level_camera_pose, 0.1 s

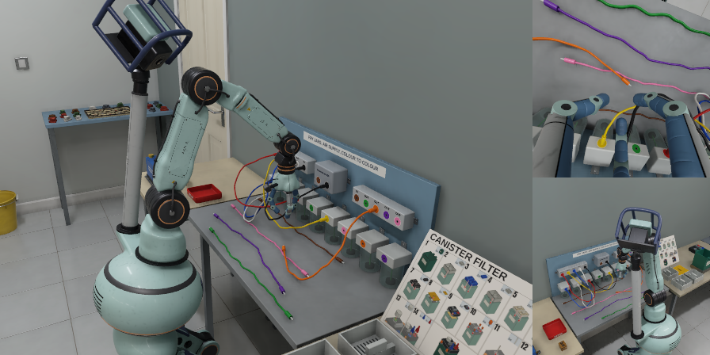R 68 698 1446, -1 100 2, -23 -2 97, 40, tips 0 -28 146, 24 14 147, -24 14 147. Base. Camera 871, 0 37 93, 100 0 0
R517675611499600502477498597040t500500500i500500500m500500500 B500500500

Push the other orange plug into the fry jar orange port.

R517687612499600502463498593040m499500500
